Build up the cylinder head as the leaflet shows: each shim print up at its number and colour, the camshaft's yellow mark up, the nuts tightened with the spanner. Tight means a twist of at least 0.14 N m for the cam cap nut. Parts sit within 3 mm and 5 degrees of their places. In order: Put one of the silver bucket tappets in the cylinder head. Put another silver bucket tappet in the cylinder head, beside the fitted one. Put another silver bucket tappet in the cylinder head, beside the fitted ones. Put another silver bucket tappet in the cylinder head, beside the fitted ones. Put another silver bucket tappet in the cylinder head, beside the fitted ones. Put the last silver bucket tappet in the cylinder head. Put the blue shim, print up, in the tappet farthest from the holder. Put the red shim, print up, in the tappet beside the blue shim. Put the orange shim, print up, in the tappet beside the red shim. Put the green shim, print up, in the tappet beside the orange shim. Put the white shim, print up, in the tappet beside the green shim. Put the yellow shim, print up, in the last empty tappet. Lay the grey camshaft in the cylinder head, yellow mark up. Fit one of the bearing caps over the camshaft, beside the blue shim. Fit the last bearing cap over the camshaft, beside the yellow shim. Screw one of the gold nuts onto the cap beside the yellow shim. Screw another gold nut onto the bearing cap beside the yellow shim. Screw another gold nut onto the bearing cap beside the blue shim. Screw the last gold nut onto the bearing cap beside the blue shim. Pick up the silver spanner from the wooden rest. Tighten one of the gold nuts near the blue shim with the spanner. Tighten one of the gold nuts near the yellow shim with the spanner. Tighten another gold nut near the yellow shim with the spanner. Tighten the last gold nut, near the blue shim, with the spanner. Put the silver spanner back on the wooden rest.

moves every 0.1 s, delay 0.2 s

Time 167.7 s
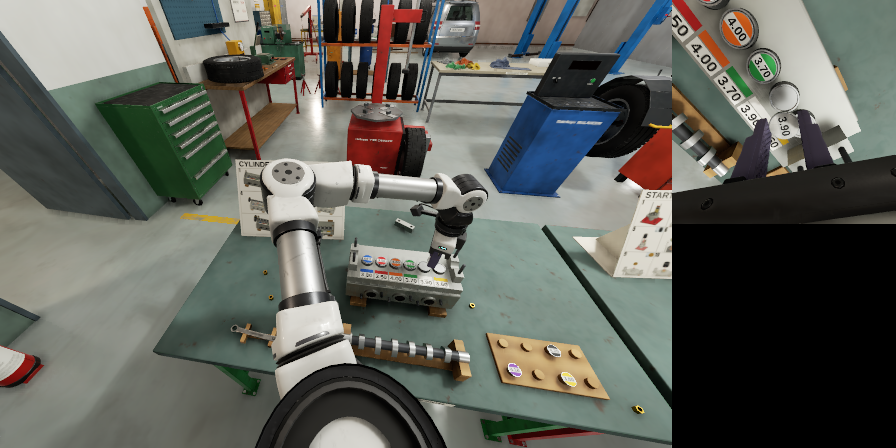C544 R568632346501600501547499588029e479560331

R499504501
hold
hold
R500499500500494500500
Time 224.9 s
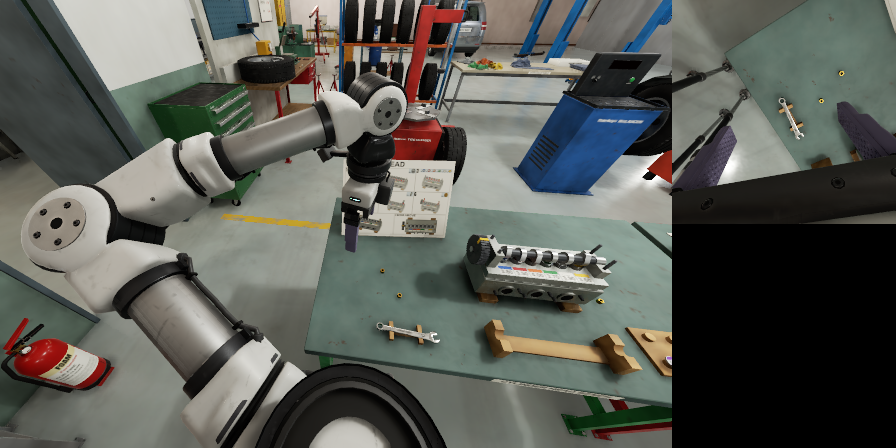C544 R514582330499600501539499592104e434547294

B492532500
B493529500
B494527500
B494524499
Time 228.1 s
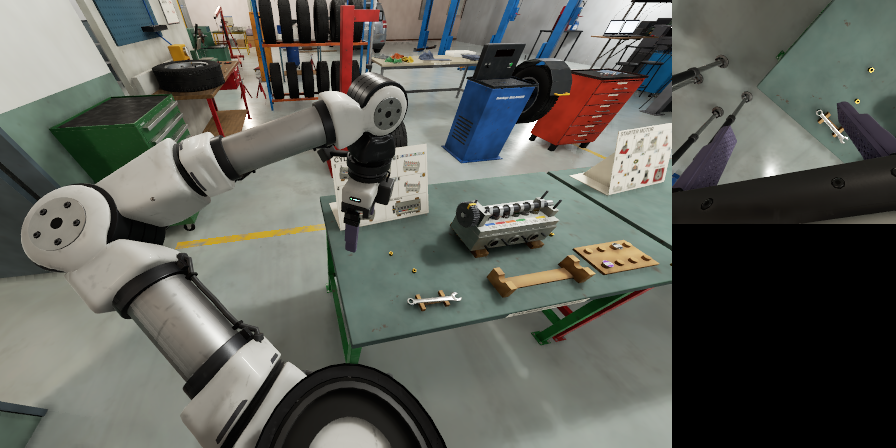C544 R514582330499600501539499592104e434547295

B502543451
B502544450
B502545449
B502545449
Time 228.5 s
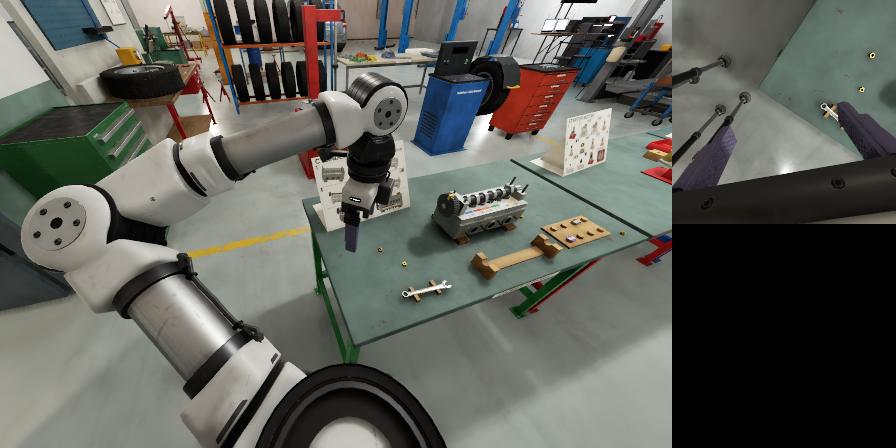C544 R514582330499600501539499592104e434547295

B502546448
B502547447
B502548446
B502548446
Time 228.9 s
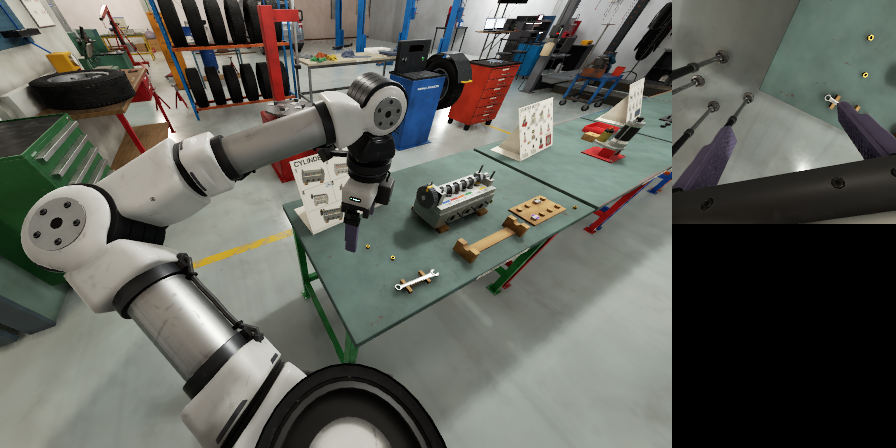C544 R514582330499600501539499592104e434547295

B502548446
B503548445
B503548445
B503548446
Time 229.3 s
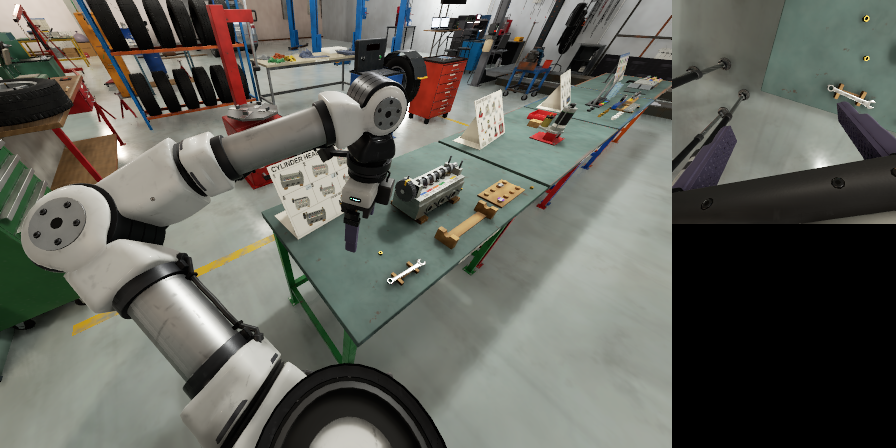C544 R514582330499600501539499592104e434547295

B502548447
B502547447
B502546447
B502546448
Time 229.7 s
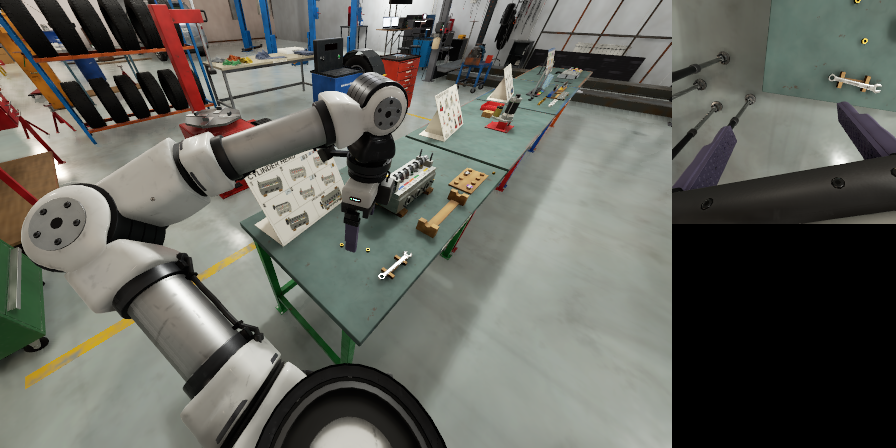C544 R514582330499600501539499592104e434547293

B502545449
B502544450
B502543451
B502542452
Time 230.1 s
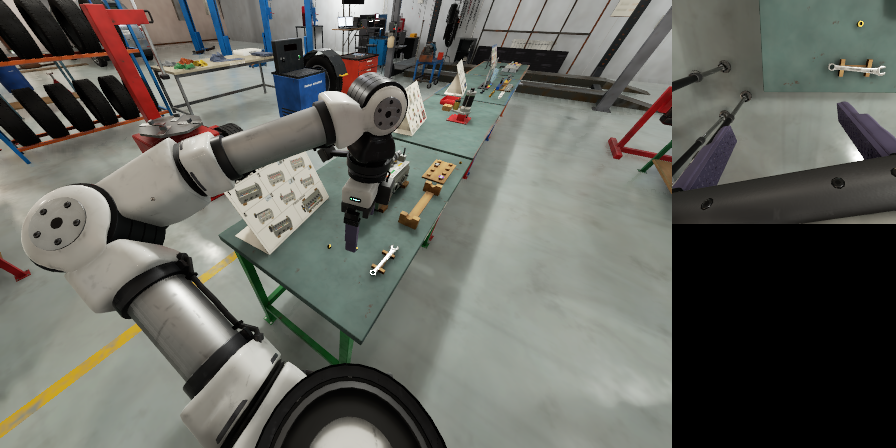C544 R514582330499600501539499592104e434547293

B502541454
B502540456
B501538457
B501536459
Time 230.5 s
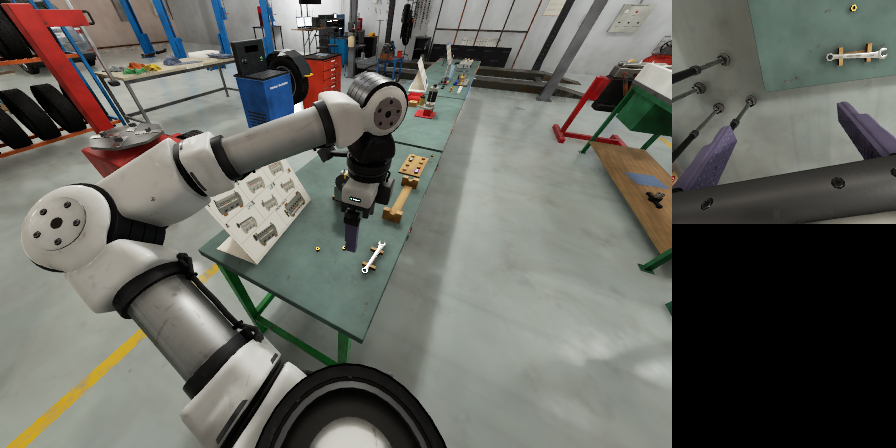C544 R514582330499600501539499592104e434547293

B501534461
B501533463
B501531465
B501529467
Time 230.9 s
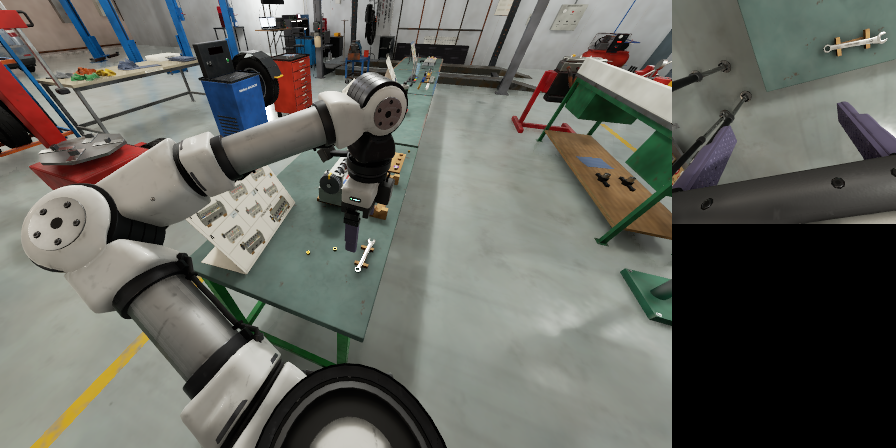C544 R514582330499600501539499592104e434547294

B501527469
B501525471
B500523474
B500521477
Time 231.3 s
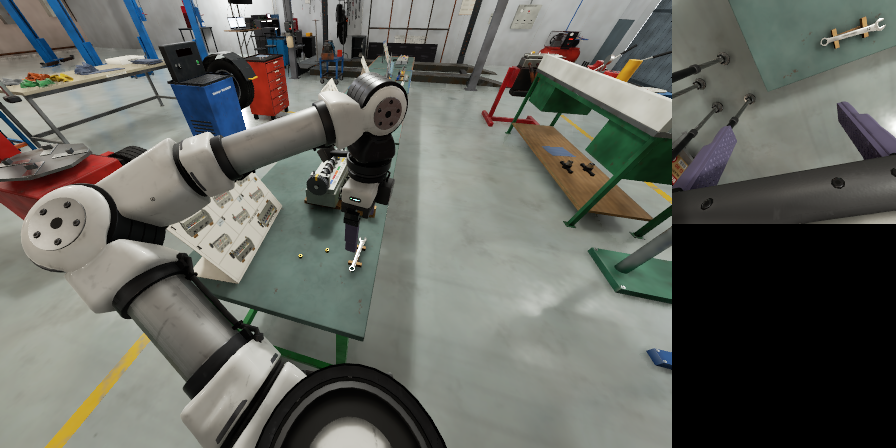C544 R514582330499600501539499592104e434547294

B500519480
B501516482
B500513484
B500511487
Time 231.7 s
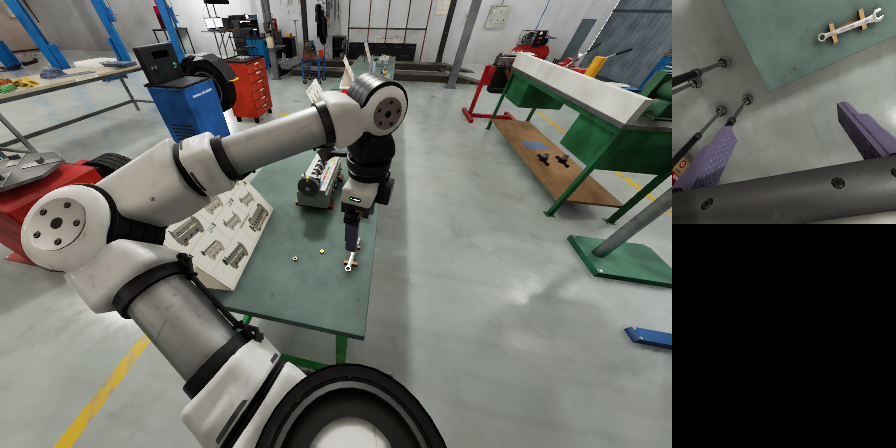C544 R514582330499600501539499592104e434547294

B500509490
B500507493
B500504496
hold
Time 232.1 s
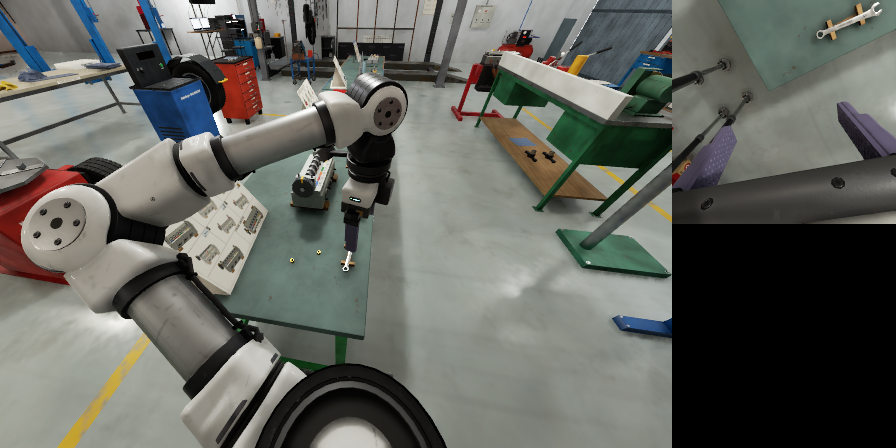C544 R514582330499600501539499592104e434547294

B500501500
B500502500
B500504500
B500506500
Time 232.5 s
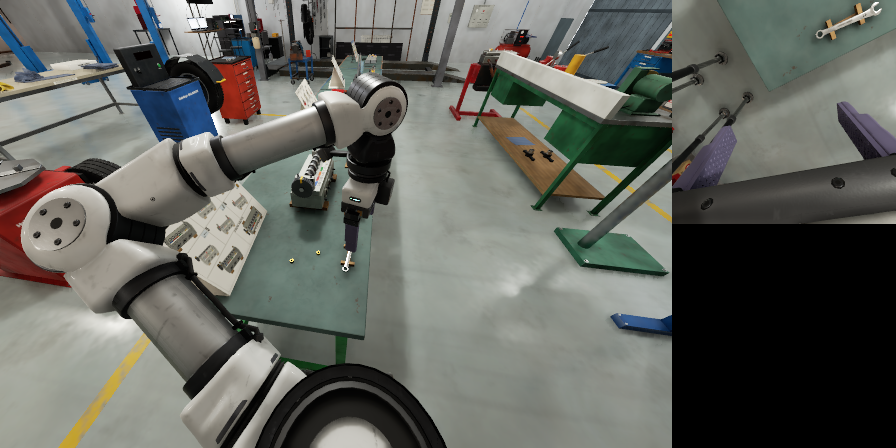C544 R514582330499600501539499592104e434547295

B500509500
B500511500
B500512500
B500513500
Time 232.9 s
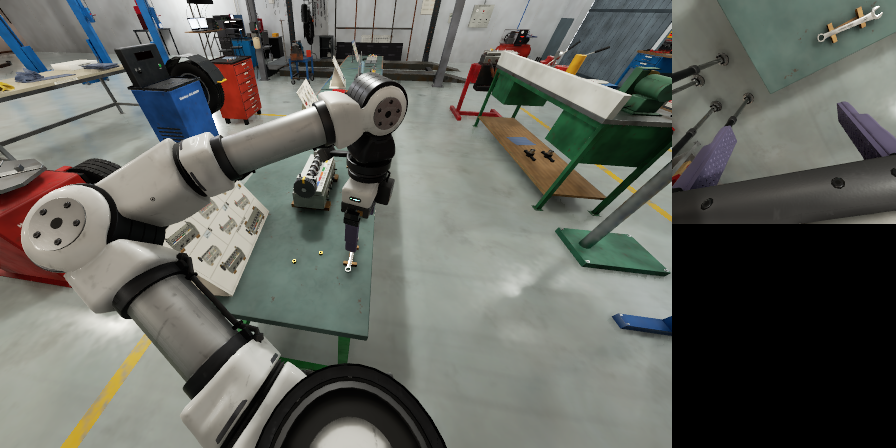C544 R514582330499600501539499592104e434547294

B500515499
B500517499
B500518500
B500520500
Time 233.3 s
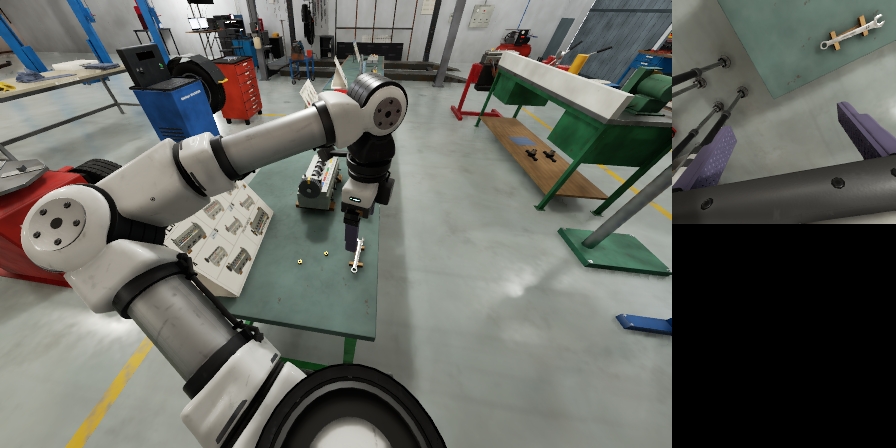C544 R514582330499600501539499592104e434547295

B500522500
B500524500
B500525500
B500526500
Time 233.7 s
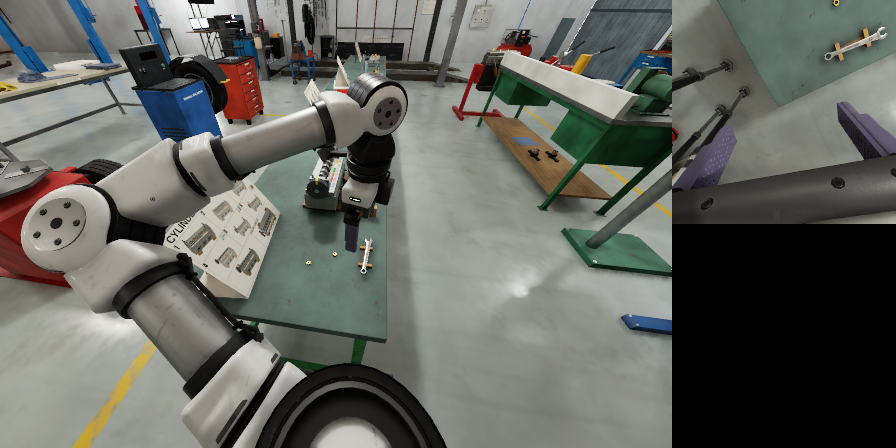C544 R514582330499600501539499592104e434547294

B500528500
B500530500
B500531500
B500532500
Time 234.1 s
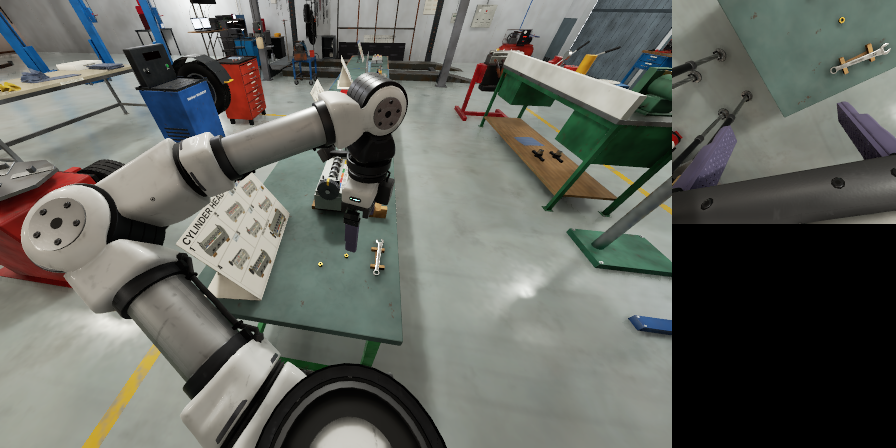C544 R514582330499600501539499592104e434547294

B500533500
B500535500
B500537500
B500538499
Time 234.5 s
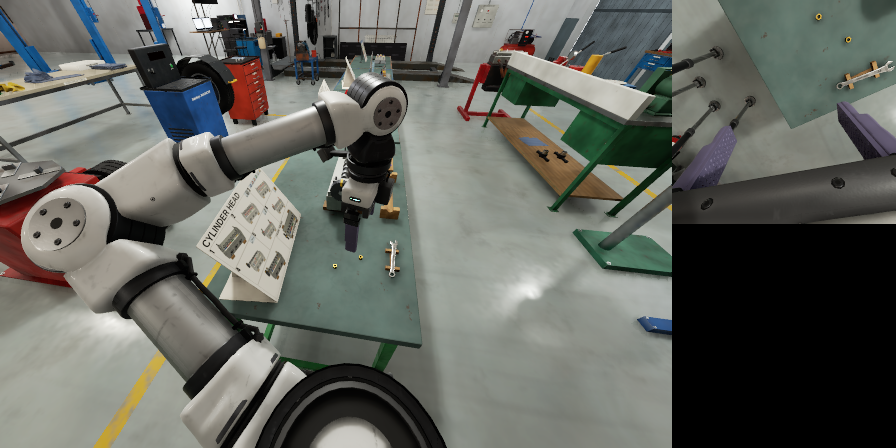C544 R514582330499600501539499592104e436547294

B500538499
B500539500
B500541500
B500542500
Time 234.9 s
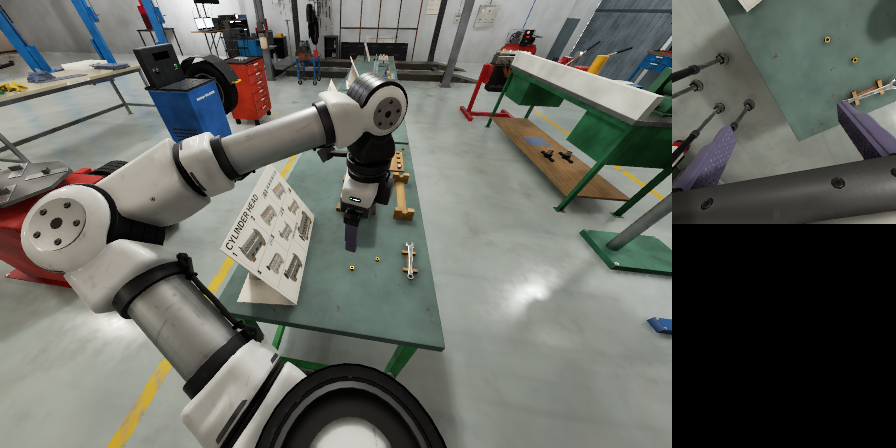C544 R514582330499600501539499592104e434547294

B500543500
B500543500
B500544500
B500545500
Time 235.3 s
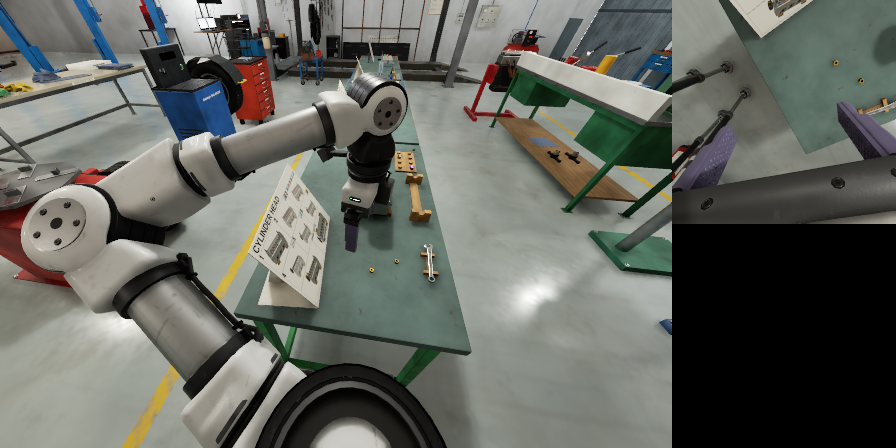C544 R514582330499600501539499592104e436547294

B500546500
B500546499
B500547499
B500547500
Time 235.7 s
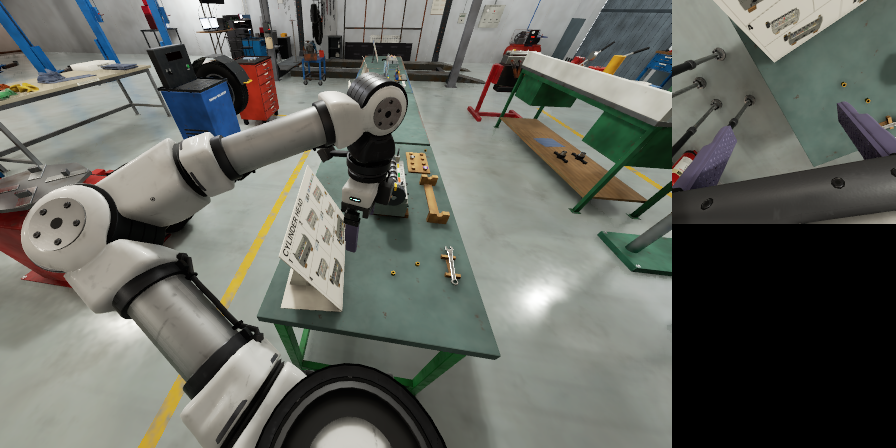C544 R514582330499600501539499592104e434547294

B500548500
B500548500
B500549500
B500549500
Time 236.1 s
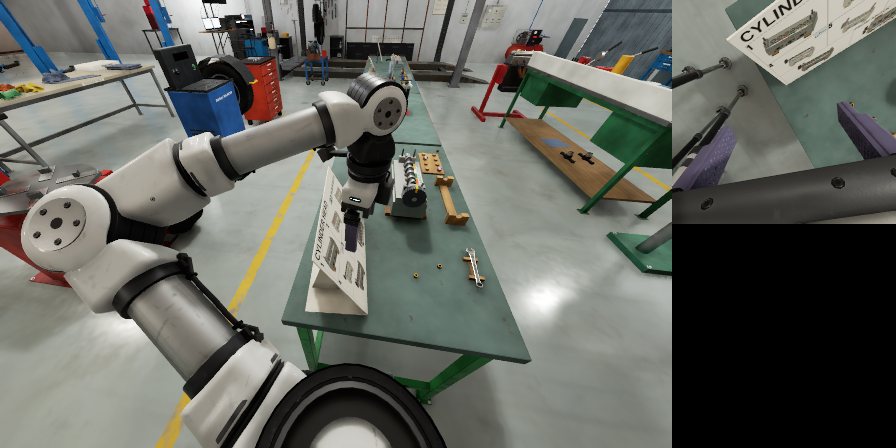C544 R514582330499600501539499592104e436547294

B500549500
B500549500
B500549500
B500549499
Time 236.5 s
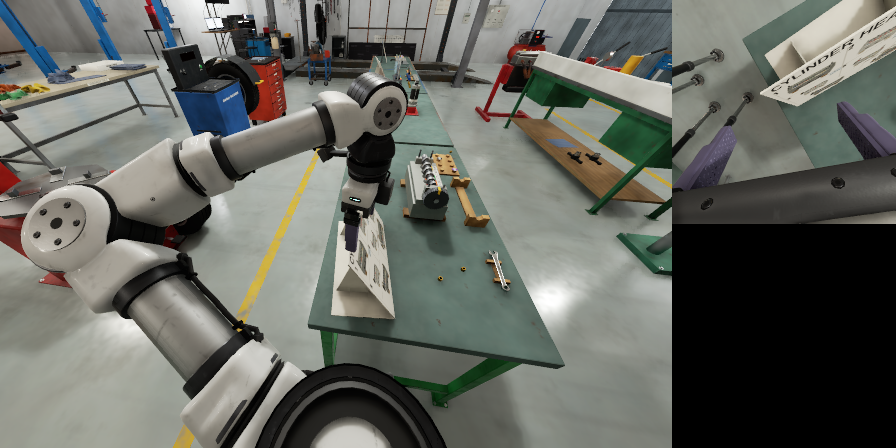C544 R514582330499600501539499592104e434547294

B500548499
B500548500
B500548500
B500548500
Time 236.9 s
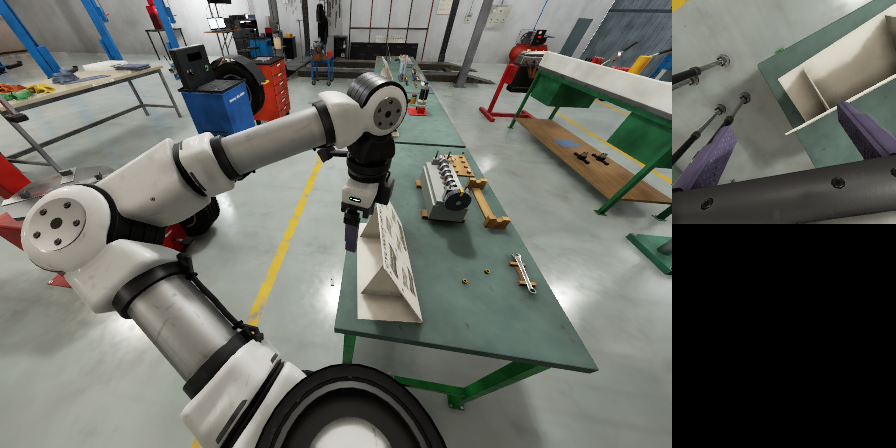C544 R514582330499600501539499592104e434547294

B500548500
B500548500
B500547499
B500546499
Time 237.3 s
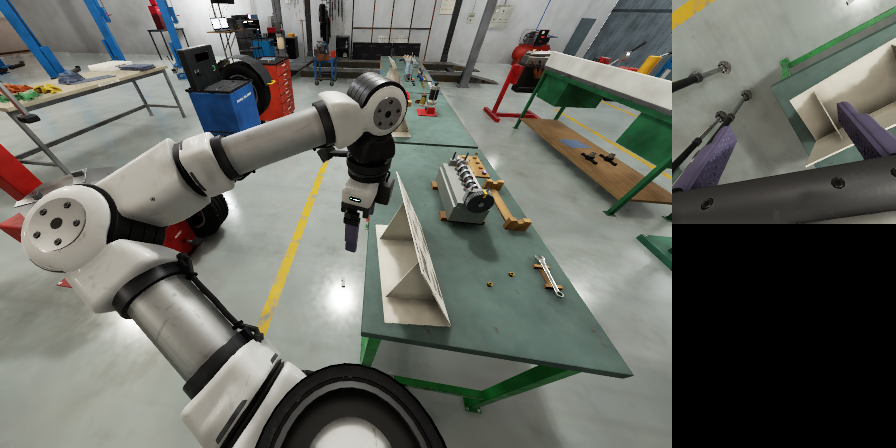C544 R514582330499600501539499592104e436547294

B500545500
B500545500
B500544500
B500543500
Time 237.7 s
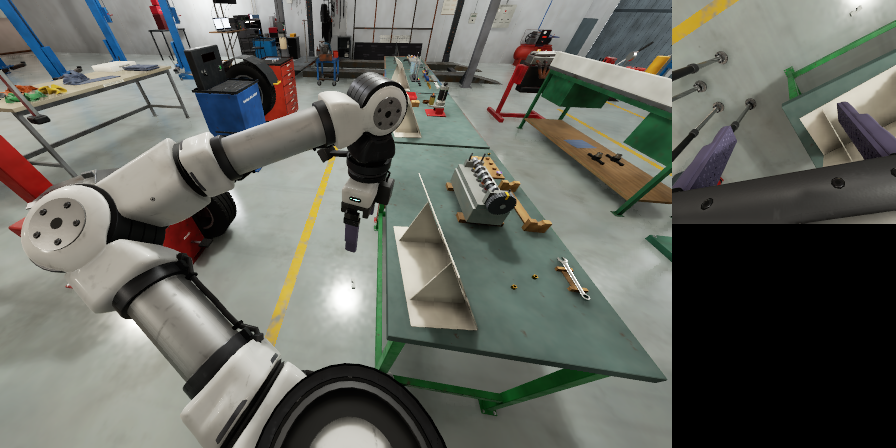C544 R514582330499600501539499592104e436547294

B500542500
B500542500
B500541500
B500539500
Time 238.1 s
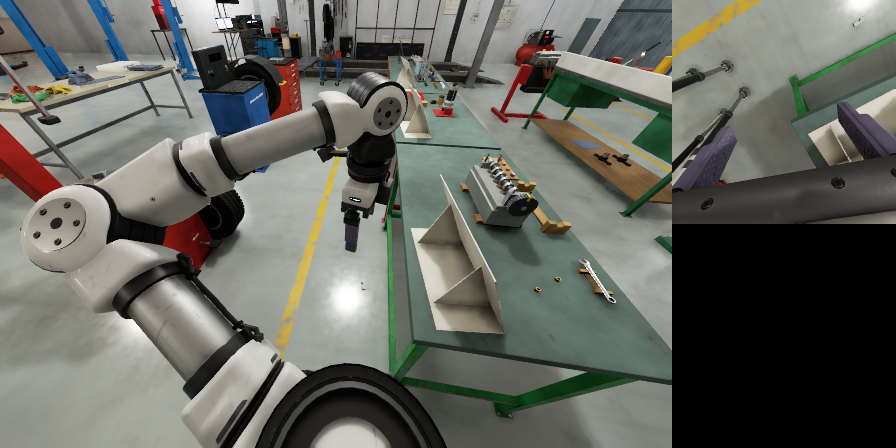C544 R514582330499600501539499592104e436547294

B500538500
B500537499
B500536499
B500535500
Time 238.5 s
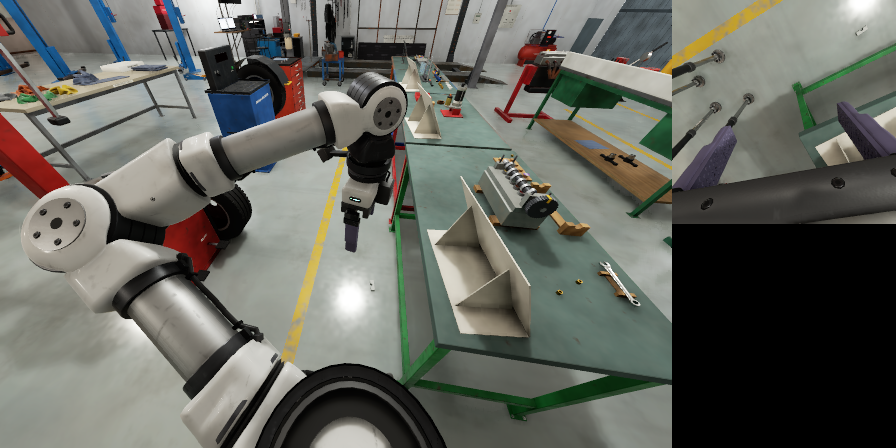C544 R514582330499600501539499592104e436547294

B500533500
B500532500
B500530500
B500529500
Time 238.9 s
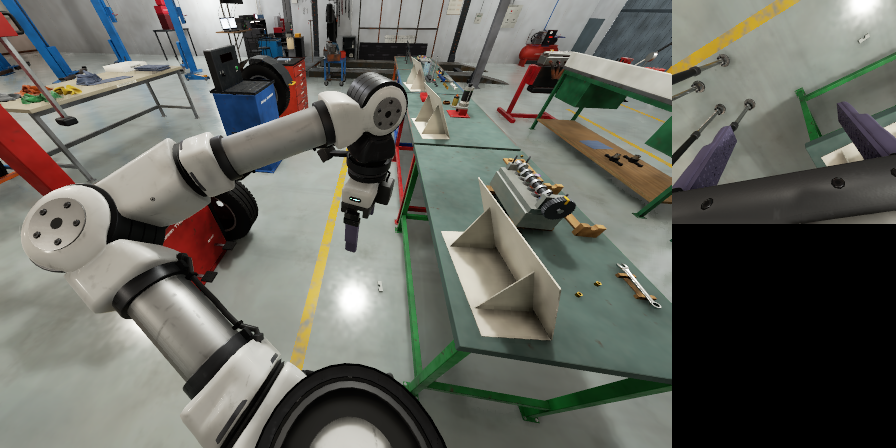C544 R514582330499600501539499592104e434547294

B500528500
B500526500
B500524500
B500523500
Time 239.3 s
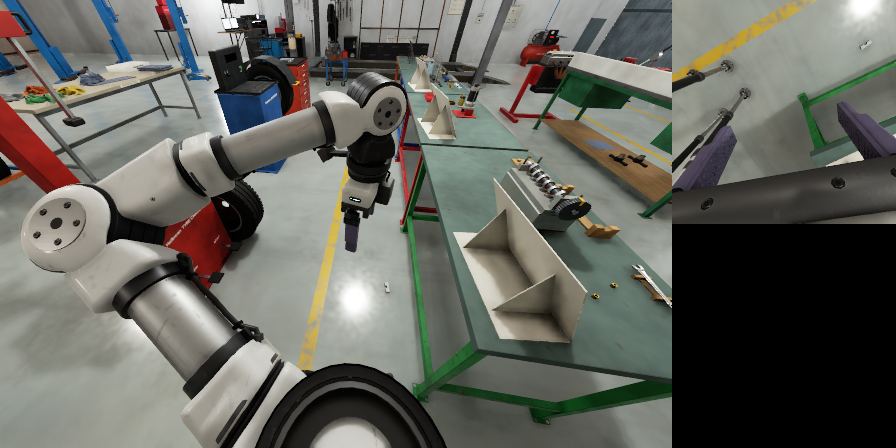C544 R514582330499600501539499592104e434547294

B500522500
B500520500
B500518500
B500516500
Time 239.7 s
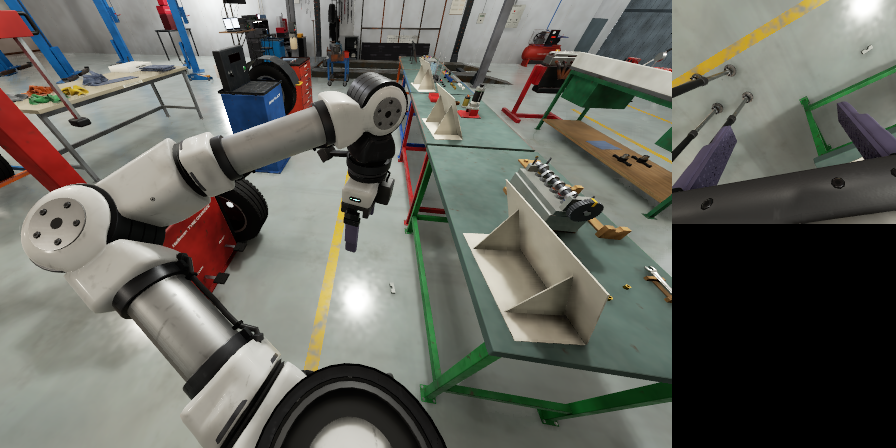C544 R514582330499600501539499592104e434547294

B500514500
B500513500
B500511500
B500510500
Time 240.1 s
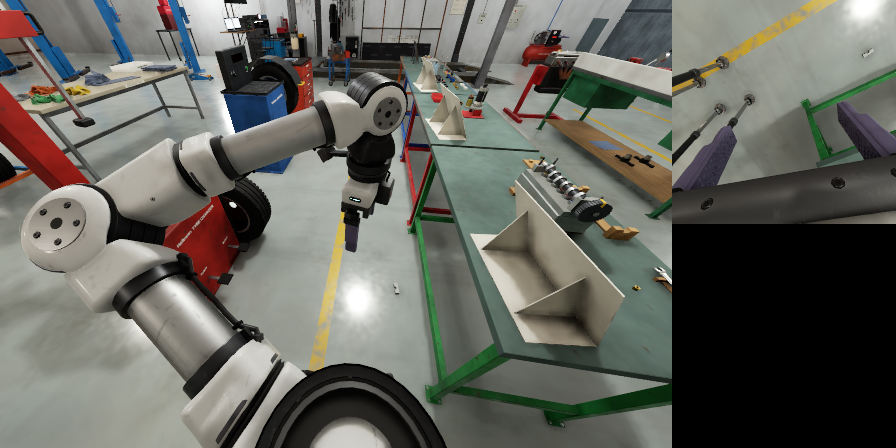C544 R514582330499600501539499592104e435547294

B500508500
B500506499
B500503500
B500502500
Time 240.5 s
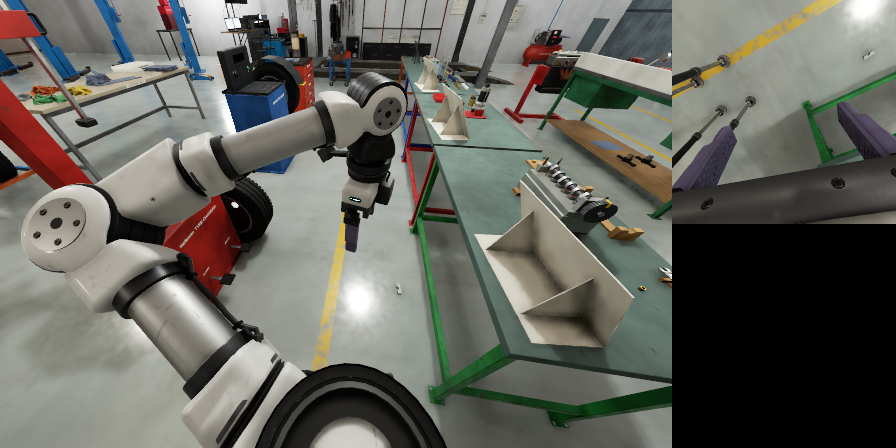C544 R514582330499600501539499592104e434547294

hold
hold
hold
hold
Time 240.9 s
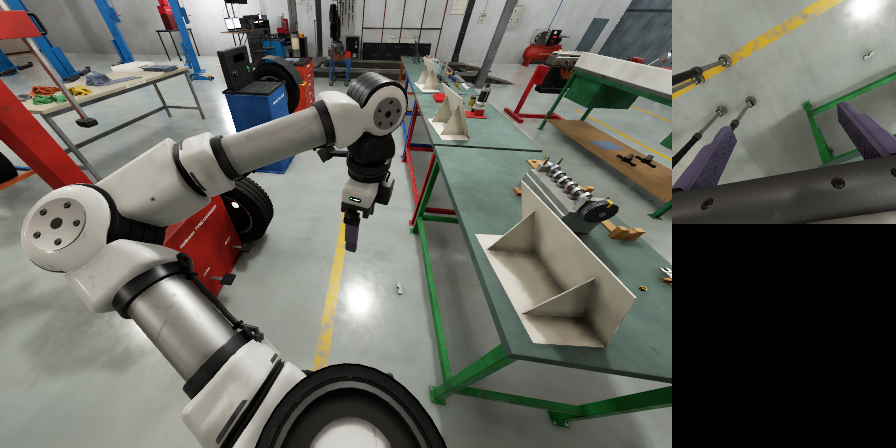C544 R514582330499600501539499592104e434547294

B502500500
B507500500
B514500500
B522500500
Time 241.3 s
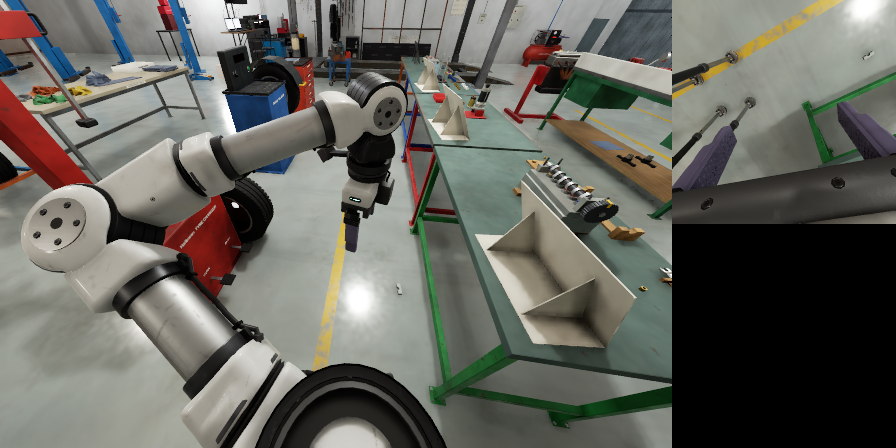C544 R514582330499600502539499592104e434547295

B530499500
B537499500
B544499500
B550499500
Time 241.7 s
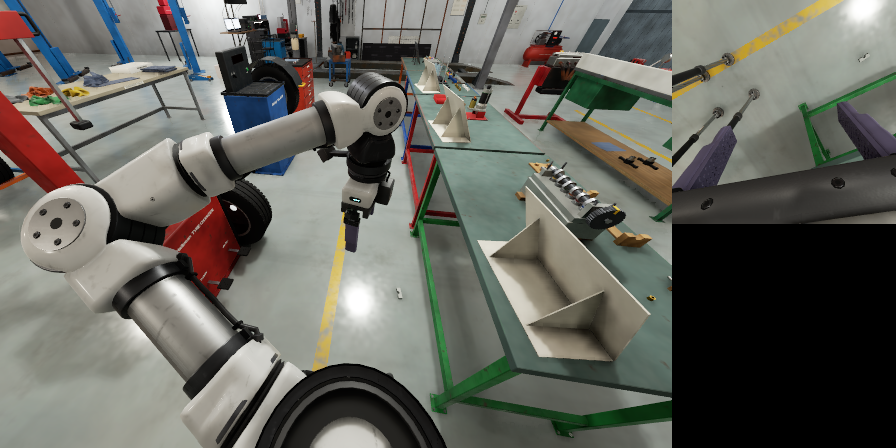C544 R514582330499600502539499592104e434547293

B556499500
B560499500
B565498500
B568498500
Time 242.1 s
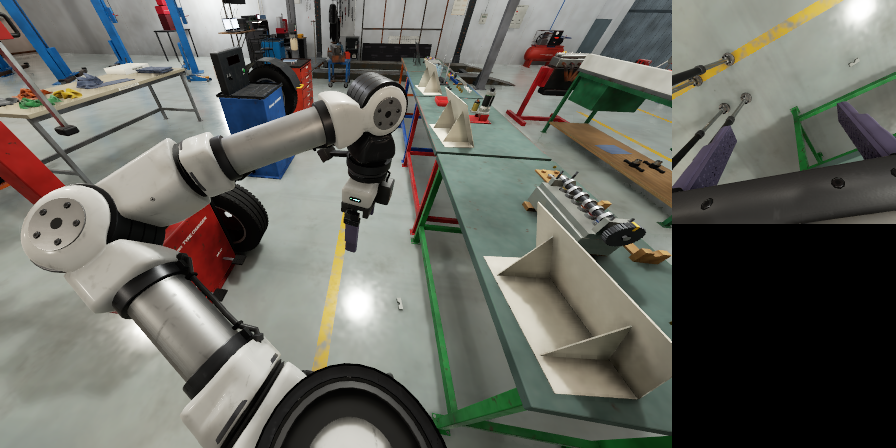C544 R514582330499600501539499592104e433547291

B571498500
B573498499
B575498500
B575499500
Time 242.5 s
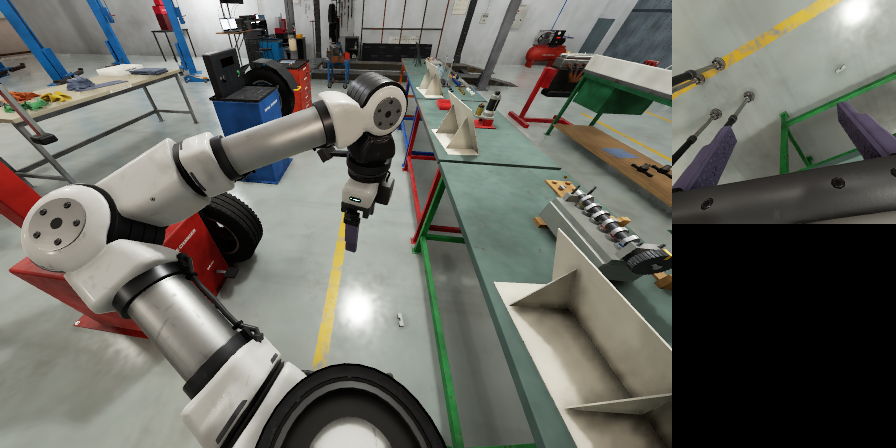C544 R514582330499600501539499592104e434547295

B575499500
B573498499
B571498500
B568498500
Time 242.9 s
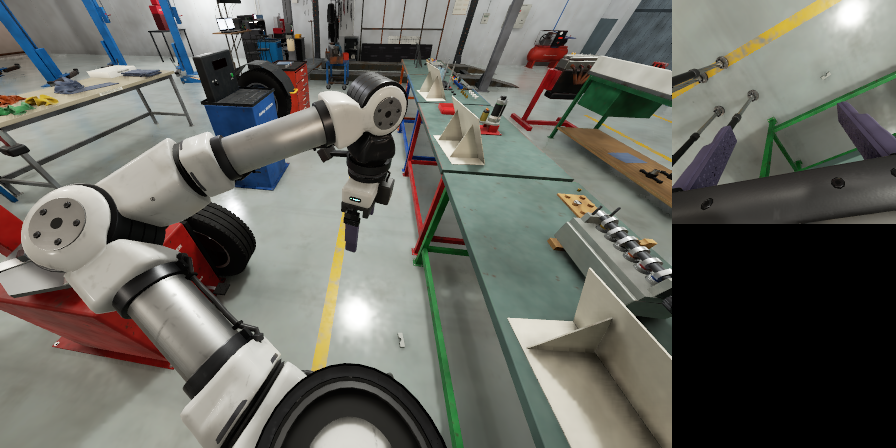C544 R514582330499600501539499592104e434547294

B565499500
B560499500
B555499500
B550499500
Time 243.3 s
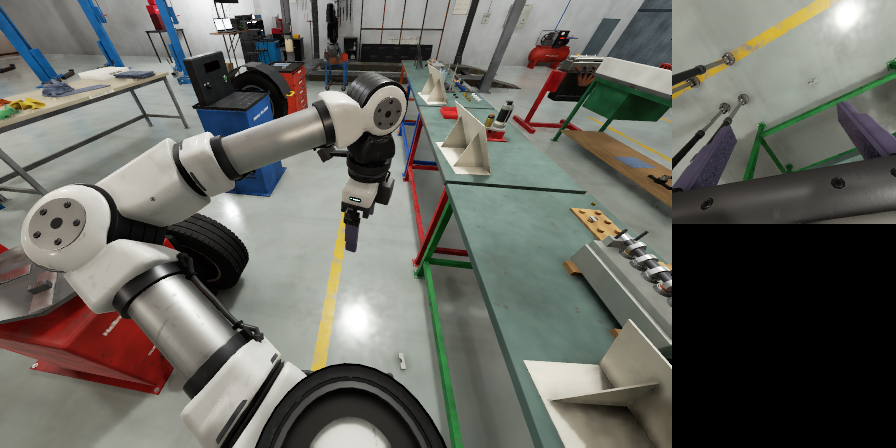C544 R514583330499600501539499592104e434547294

B544499500
B537499500
B529499500
B522500500
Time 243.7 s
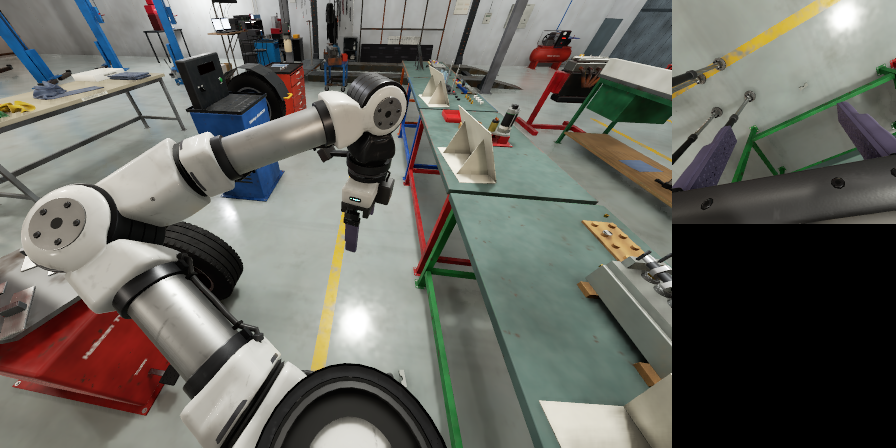C544 R514583330499600501539499592104e434547292

B514500500
B507500500
hold
hold
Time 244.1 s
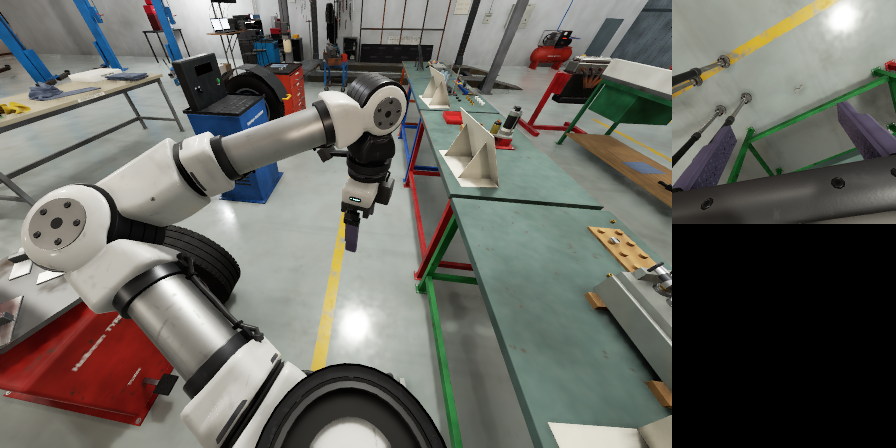C544 R514583330499600501539499592104e434547294

hold
hold
hold
R500501500
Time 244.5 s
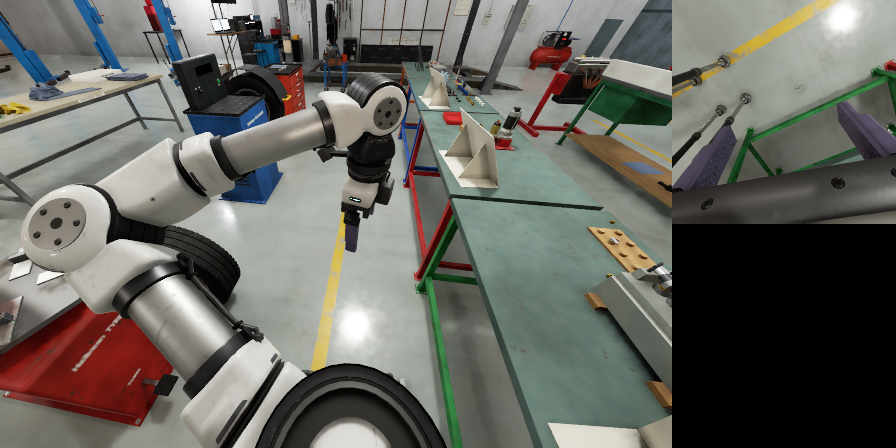C544 R514583330499600501539499592104e434547294

R500504500e500504500
R500508500e500508500
R500511500e500511500
R500513500e500514500
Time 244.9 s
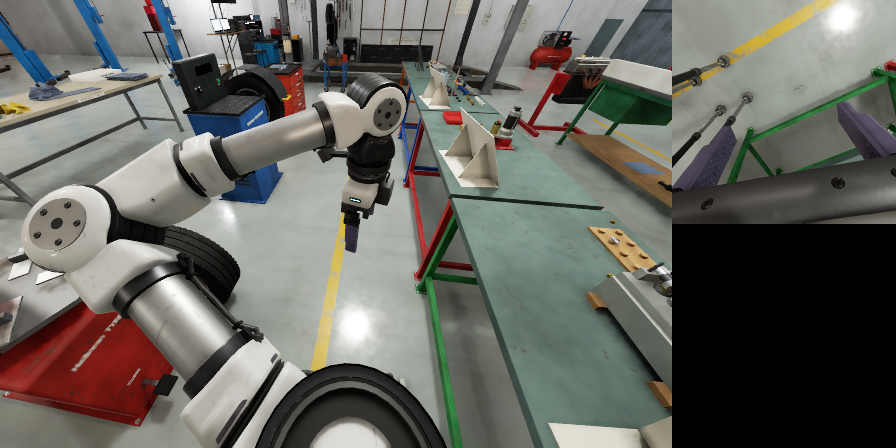C544 R514583330499600501539499592104e434547295

R500517500e500518500
R500521500e500521500
R500523500e500522500
R500526500e499524500
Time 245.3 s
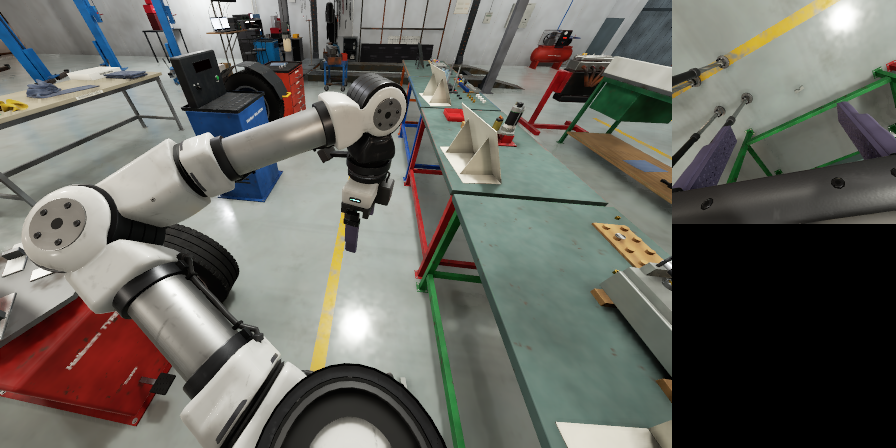C544 R514583330499600501539499592104e434547295

R500526500e499524500
R500524500e500523500
R500523500e500523500
R500523500e500523500
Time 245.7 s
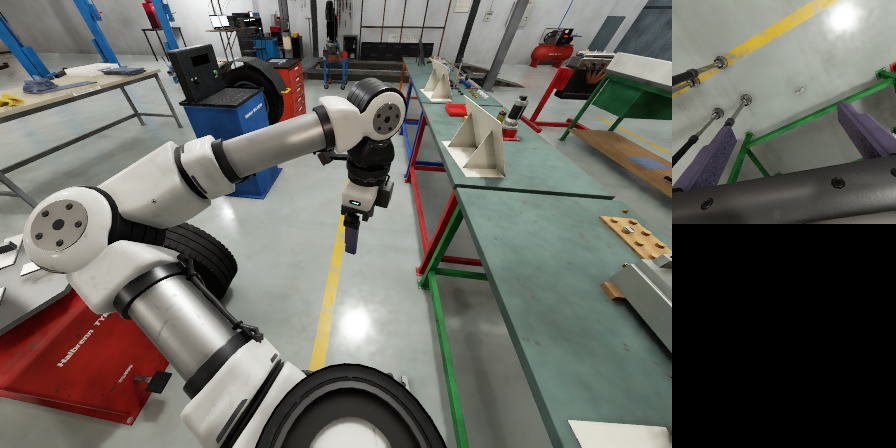C544 R514584330499600501539499592104e434547295

R500523500e500523500
R500523500e500523500
R500522500e500523500
R500522500e500523500
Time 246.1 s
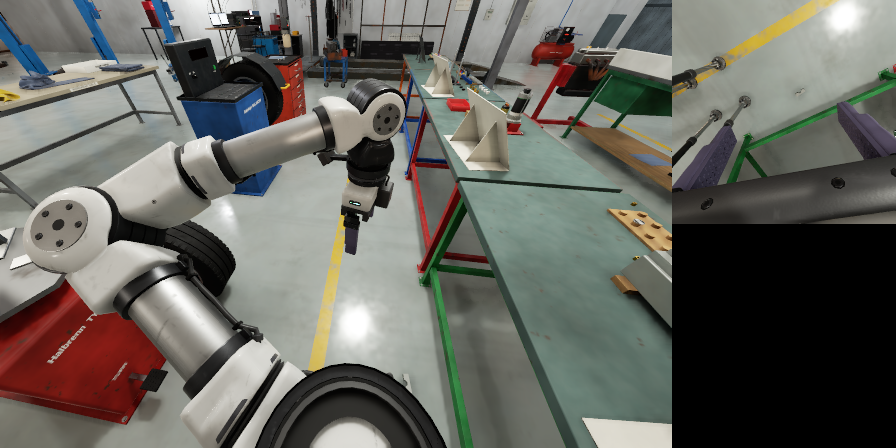C544 R514584330499600501539499592104e434547295

R500523500e500523500
R500522500e500522500
R500523500e500522500
R500522500e500522500
